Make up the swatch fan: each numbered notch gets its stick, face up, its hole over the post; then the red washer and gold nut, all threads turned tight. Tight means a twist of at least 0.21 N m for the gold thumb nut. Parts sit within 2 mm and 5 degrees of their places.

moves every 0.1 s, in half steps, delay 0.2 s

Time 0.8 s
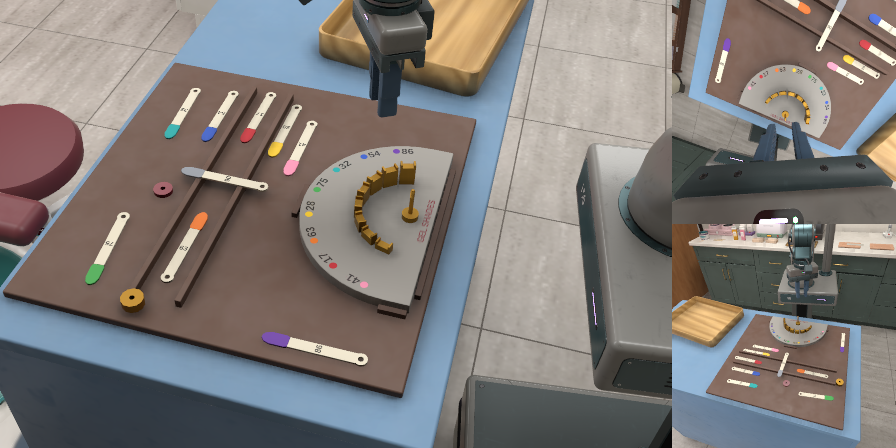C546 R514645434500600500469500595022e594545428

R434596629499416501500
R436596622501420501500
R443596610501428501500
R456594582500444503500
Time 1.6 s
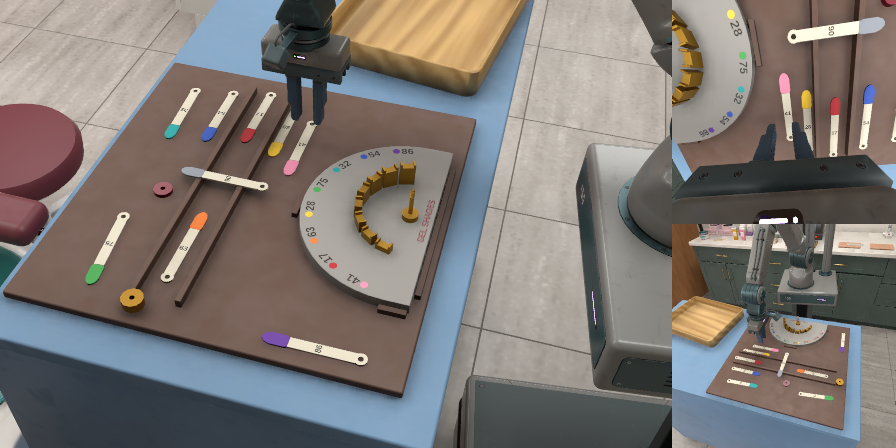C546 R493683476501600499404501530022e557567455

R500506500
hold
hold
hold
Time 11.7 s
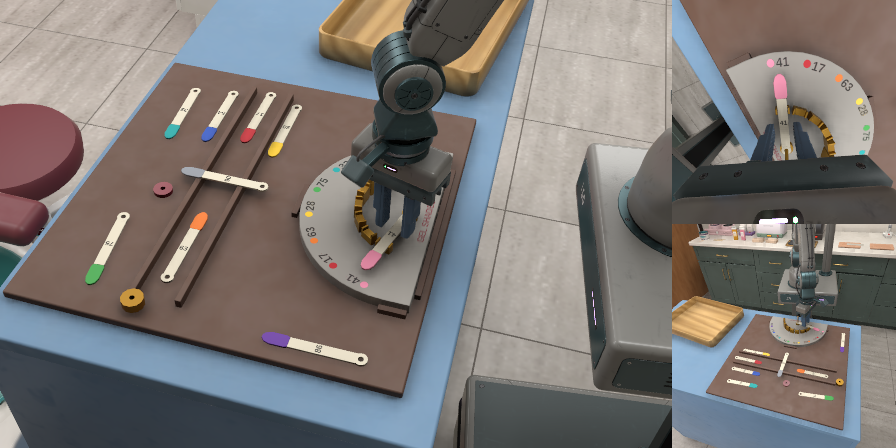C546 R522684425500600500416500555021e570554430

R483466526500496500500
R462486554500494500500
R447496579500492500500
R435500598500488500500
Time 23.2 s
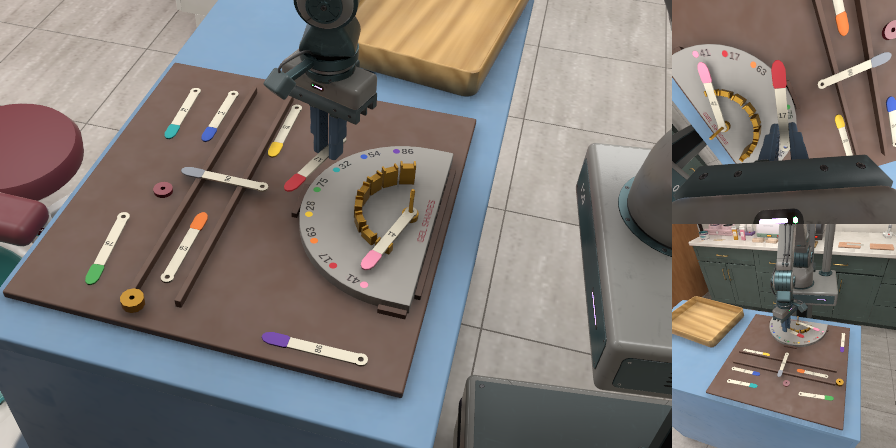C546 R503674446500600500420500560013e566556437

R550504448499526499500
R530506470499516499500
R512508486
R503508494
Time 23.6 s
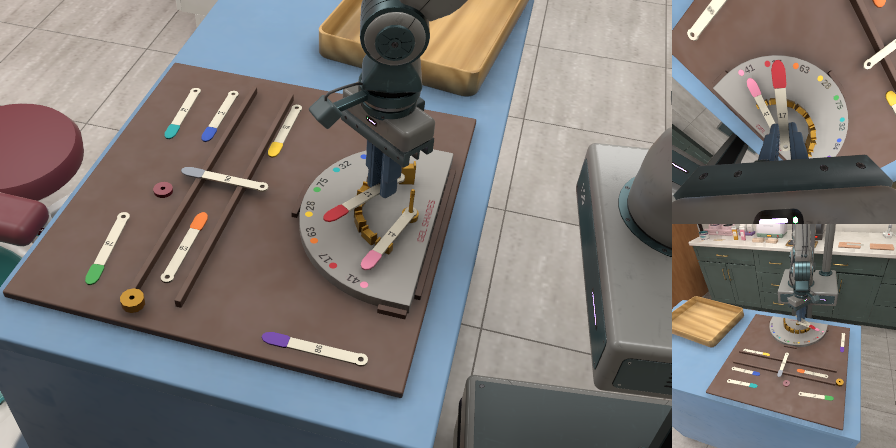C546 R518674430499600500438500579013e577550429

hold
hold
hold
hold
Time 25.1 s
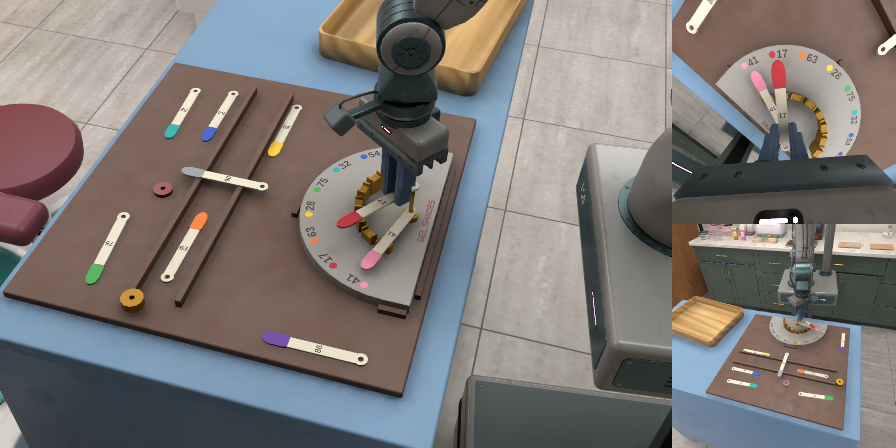C546 R522676430500600499441500580013e577550429

R500508500
R500508500
R500510500
R500512500
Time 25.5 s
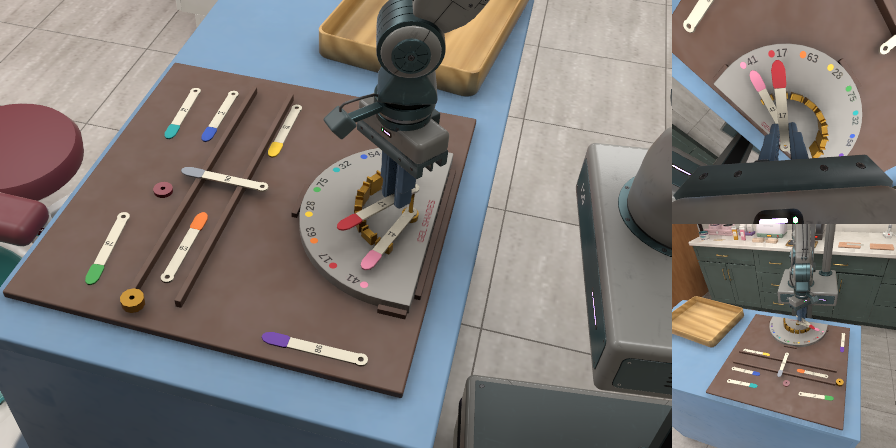C546 R522678430500600499441500580013e577550429

R500514500
R500512500
R500512500
R500512500
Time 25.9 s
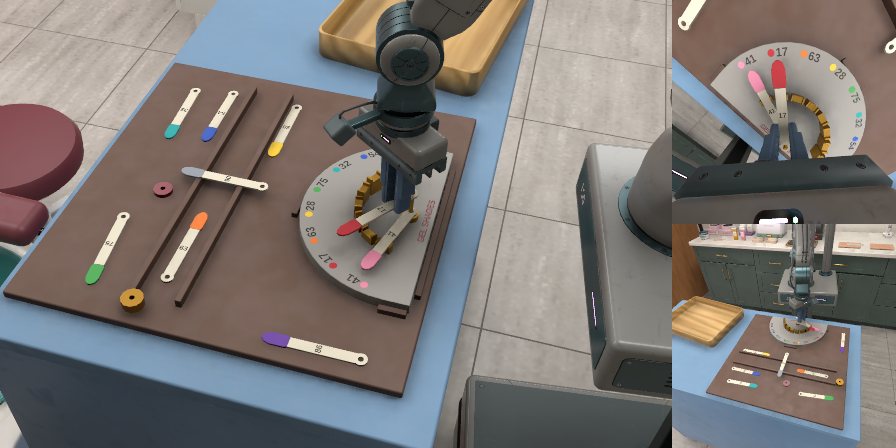C546 R522680430500600499441500580013e574551429

R500512500
R500510500
R500510500
R501512501
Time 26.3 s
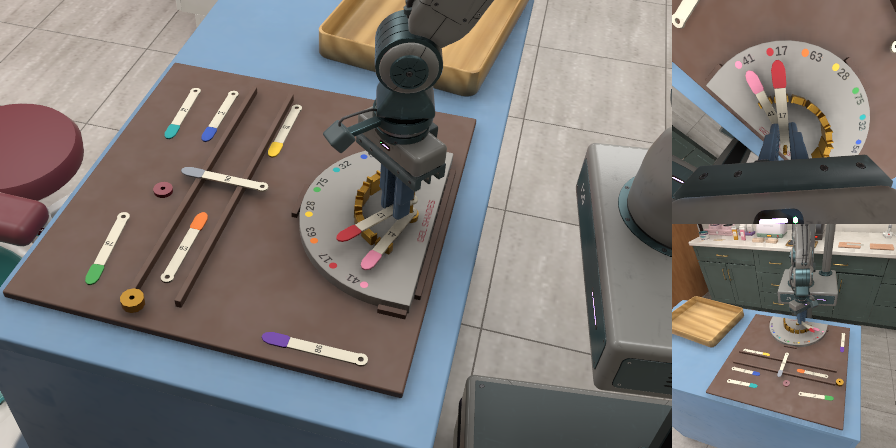C546 R522683430500600499441500580013e572552429

R501512501
R500510500
R500508500
R500506500
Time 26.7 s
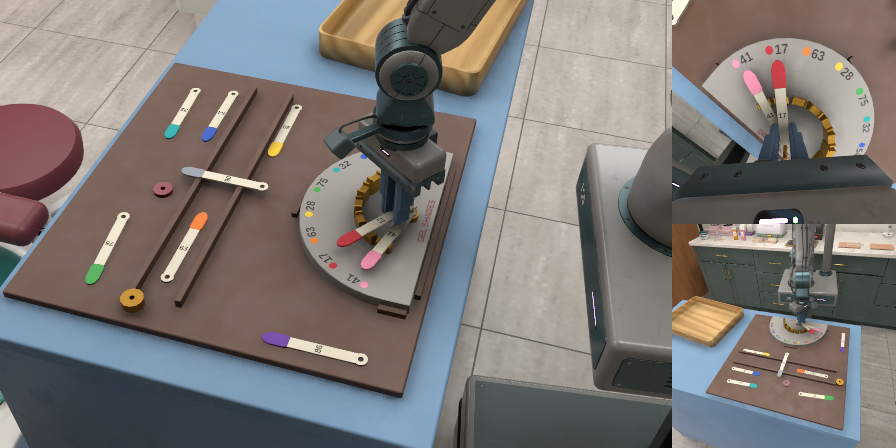C546 R522685430500600499441500581013e570553430

R500506500
hold
hold
hold
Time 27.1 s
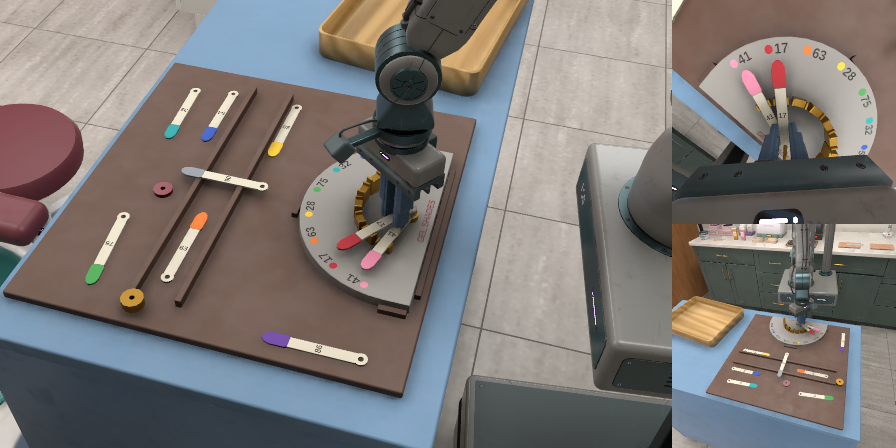C546 R522686430500600499441500580013e569554430

R500500500500502500513
hold
hold
hold
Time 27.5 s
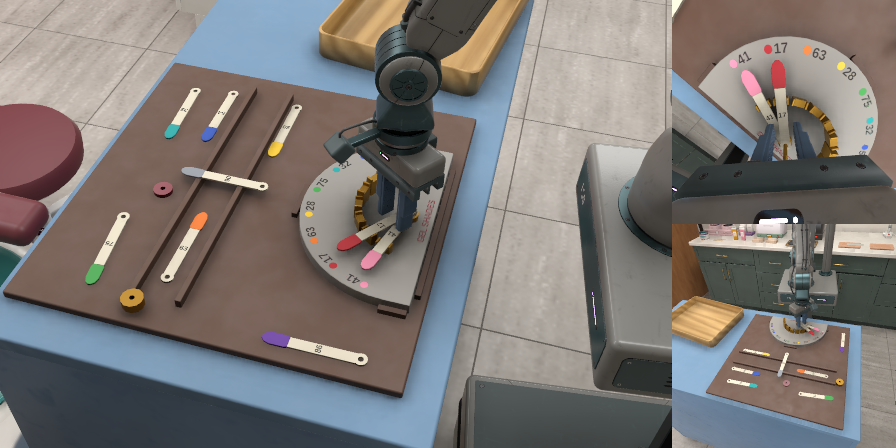C546 R522686430500600499441500581026e569554430

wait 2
R500490500
R500478500500500500496
R500458500
R497446500500502500500
R489452500501510499500
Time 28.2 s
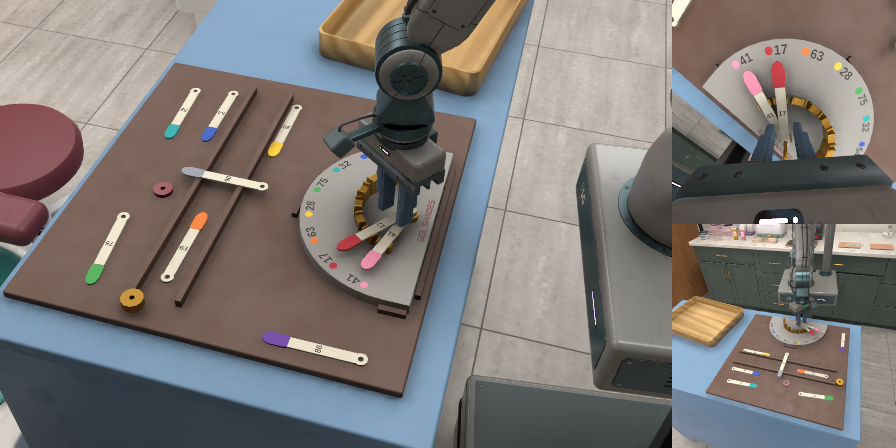C546 R522683430500600499441500581021e571553430

R478470496501524499500
R452488492500548500500
R432498492501568501500
R417502490500584500500
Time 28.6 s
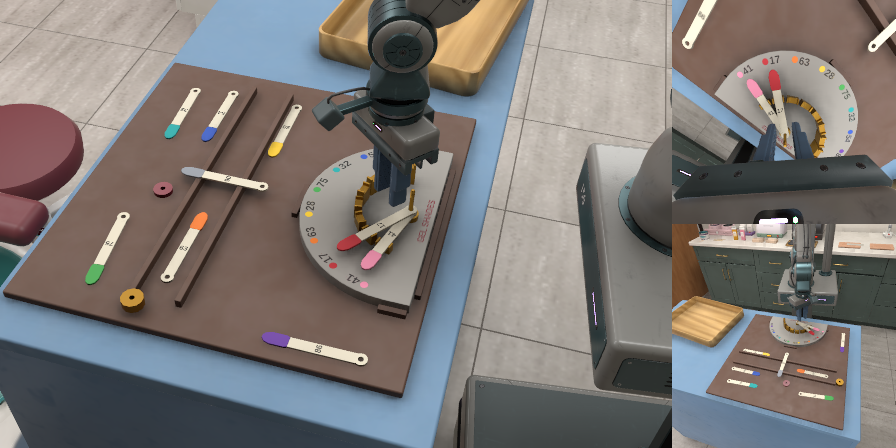C546 R519675430500600500451500587022e577550428

R407502488500594500500
R403500486500600500500
R404500485503600500500
R404502485503600500500
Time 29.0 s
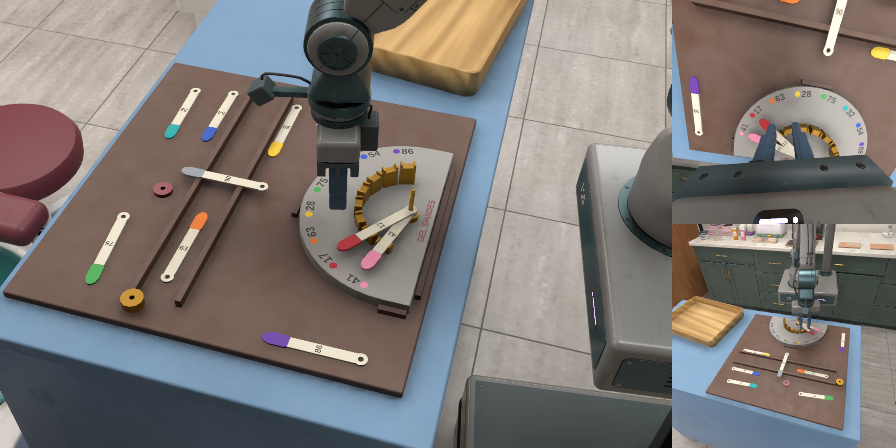C546 R501675427500600500511500599022e566555425

R403502486501600501500
R403502489501600501500
R404500488501600501500
R406502486501600501500
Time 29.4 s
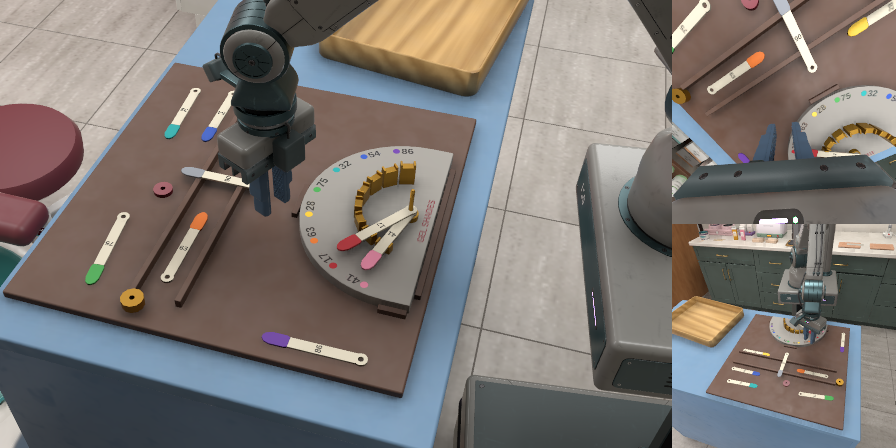C546 R481675424501600500574499568022e553565417

R406502486500598503500
R416510488500586503500
R430522492501572501500
R454540494501550501500
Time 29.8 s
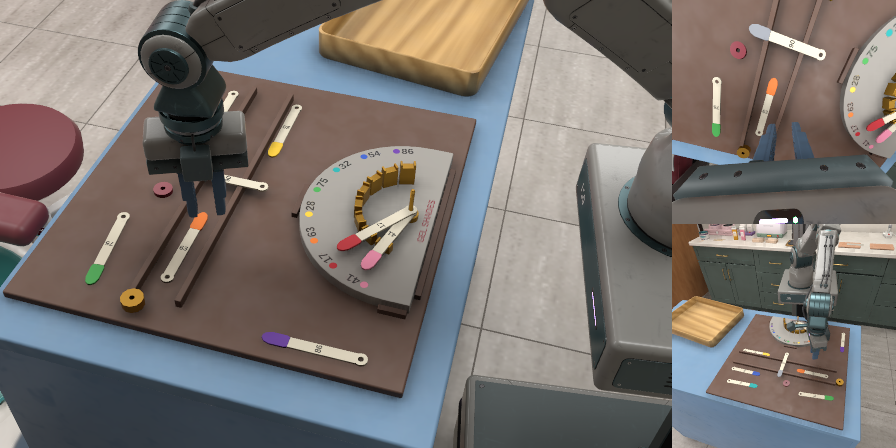C546 R462675421500600500600500504022e541578410

R472554496501530501500
R489546500
R496530501499504501500
R500512500
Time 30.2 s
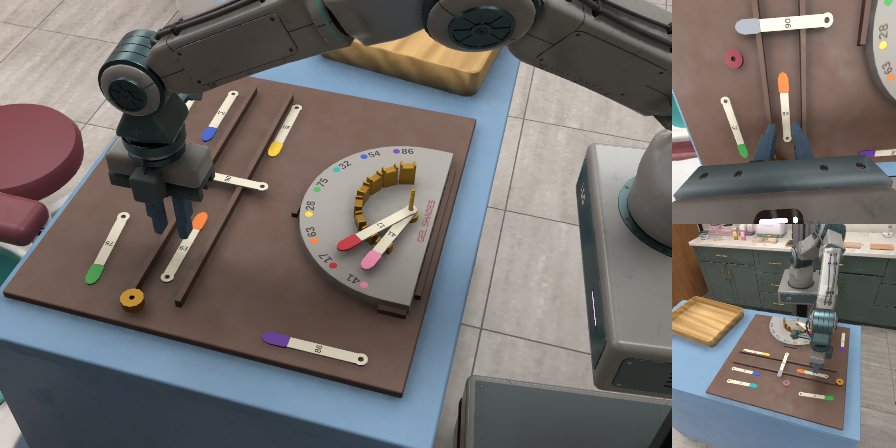C546 R453684420501600500596499472022e533590407

hold
hold
hold
hold
R503506500
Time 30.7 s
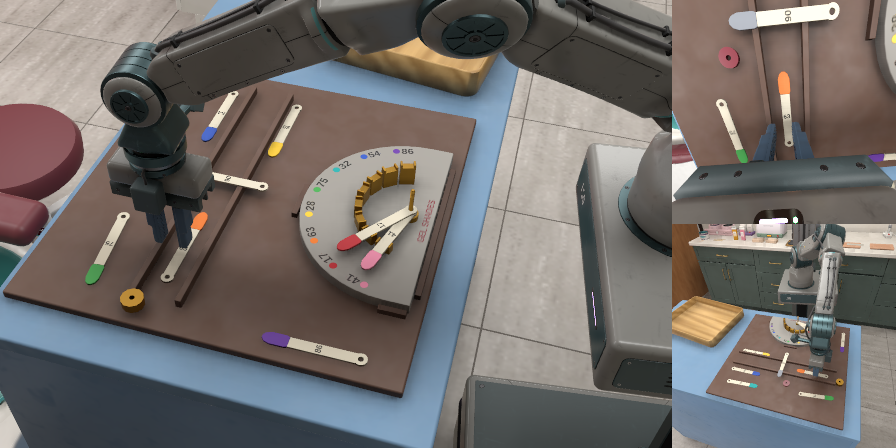C546 R453686420500600500596500472022e531592407

R504512499
R507518499
R509520498
R507520499
R503518497
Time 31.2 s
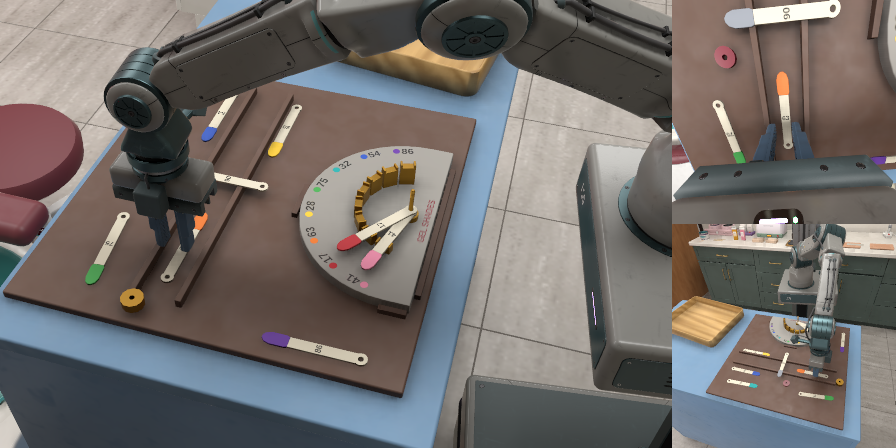C546 R453688420500600500596500472022e531593407

R501514499
R500510500
R501504501
hold
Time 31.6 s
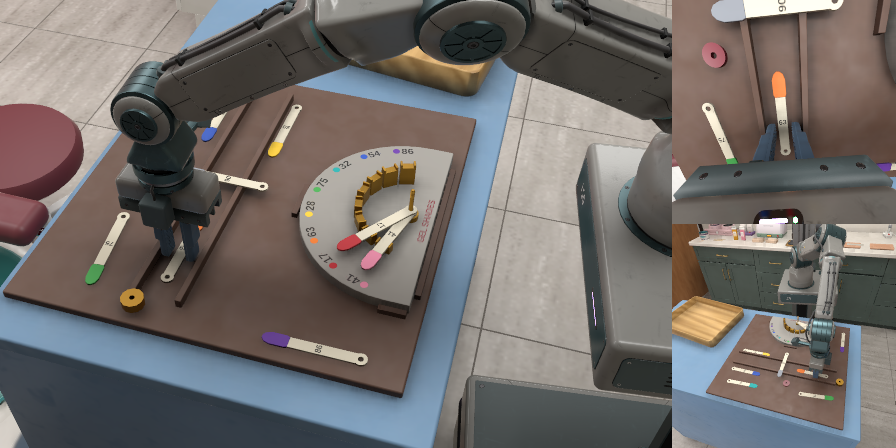C546 R454692419500600500596500472022e531594407

hold
R500500500
R500500500501500499478
hold
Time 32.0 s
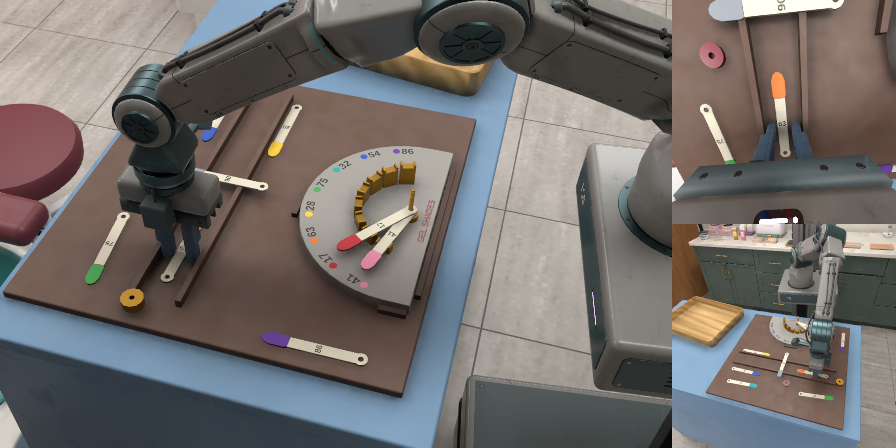C546 R454693419500600500596500472022e531594407

hold
hold
hold
hold
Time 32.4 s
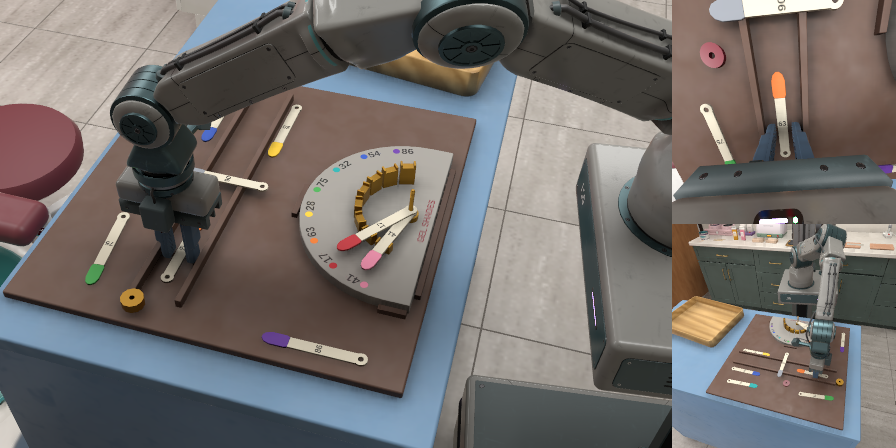C546 R454693419501600500596500472022e531594406

hold
hold
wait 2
R500492500
R500478500
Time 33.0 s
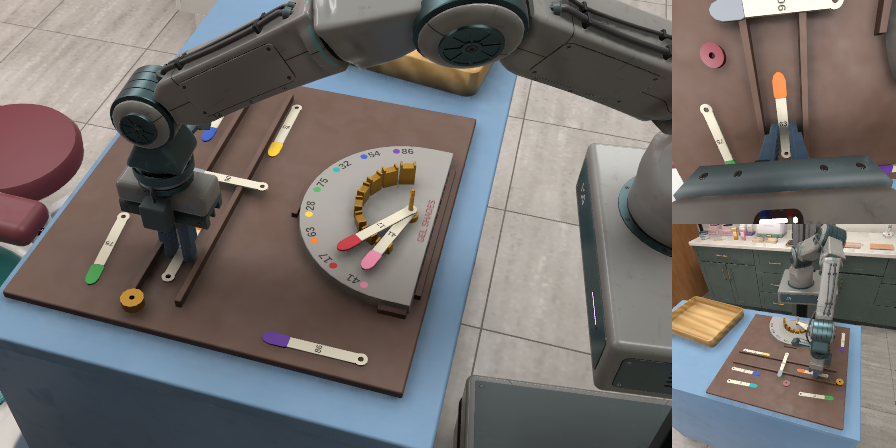C546 R454693419501600500596500472013e531594406

R500450500
R500426500500498503500
R507420502500492500500
R518434505500482500500
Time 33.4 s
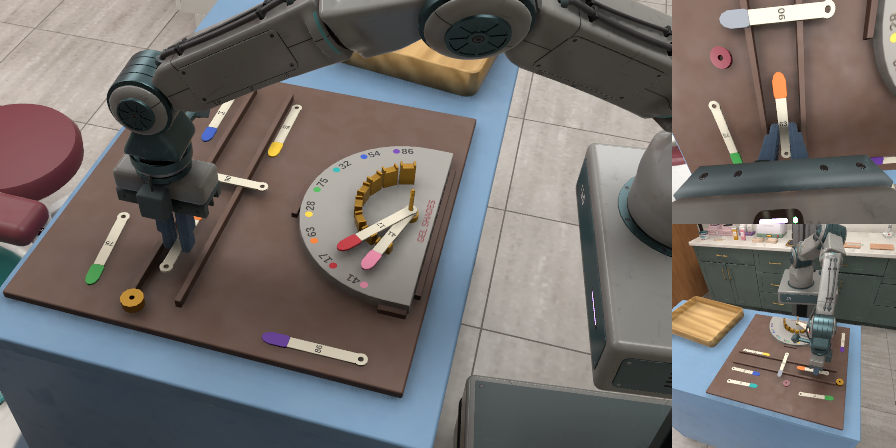C546 R454684419500600500596500472013e533589406

R539460507500462500500
R560482510500440500500
R582494515500418497500
R594498519500406497500
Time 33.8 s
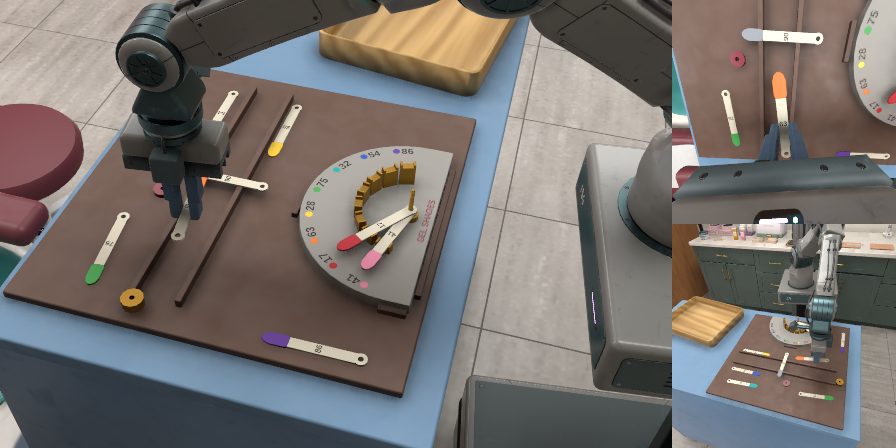C546 R460674420499600500600501491013e538582408

R601498518499400499500
R603498517499398499500
R601498518499398499500e562446532
R601498518499398499500e562452532
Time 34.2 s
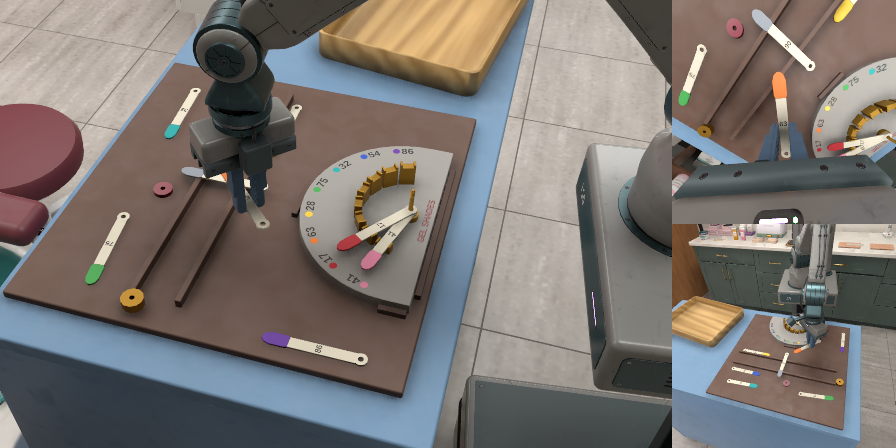C546 R479674424499600500583501555013e550568414

R601498518499398499500e564456537
R598498518500400497500e562460538
R589500516500410497500e557466532
R577500513500424500500e549474523
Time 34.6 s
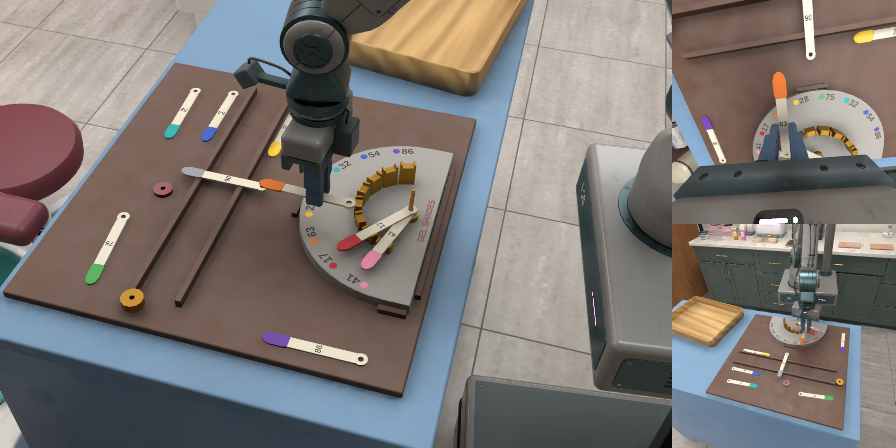C546 R500674428499600500525500597013e563558421

R553504508500446500500
R530506505500468500500
R511508503500486497500
R504508502
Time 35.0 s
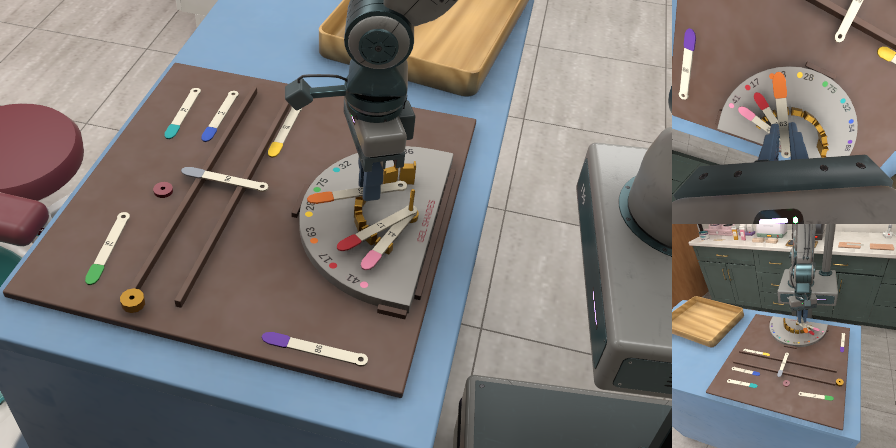C546 R514675430499600500477500597013e573552426

hold
hold
hold
hold
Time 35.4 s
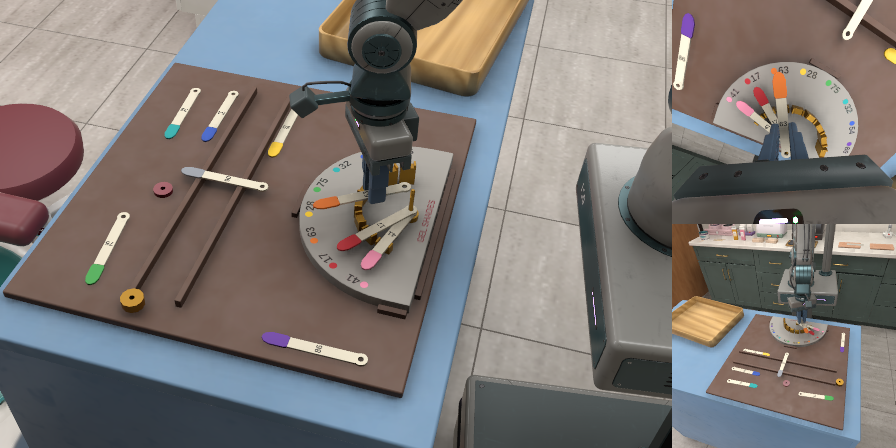C546 R515676431500600500474500597013e573552427

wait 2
R503500500
R507502502
R511502503
R511502503
R510500505
R508500503
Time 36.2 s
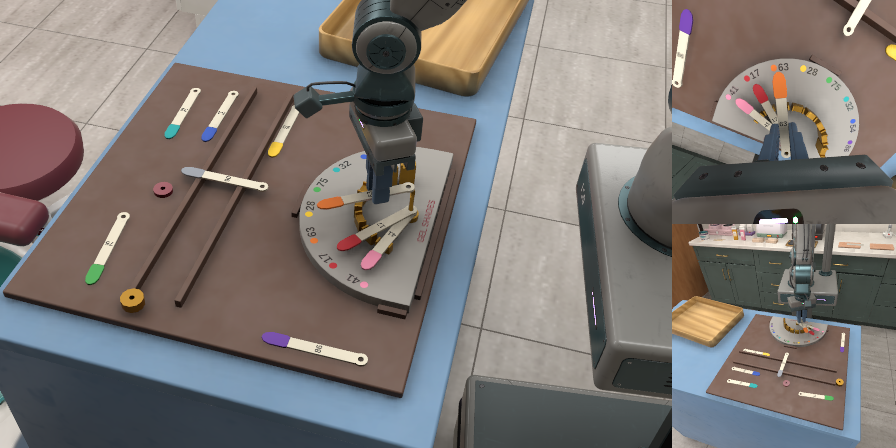C546 R517676431500600500474500597013e573552427

hold
R503504500
R500506500
R500508500
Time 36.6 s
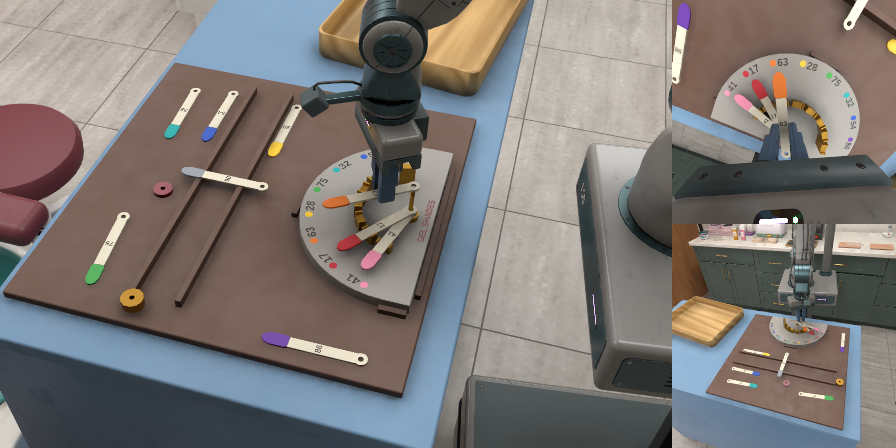C546 R518676431500600500474500597013e574551427

R500508500
R501510501
R501512501499500501500
R500512500
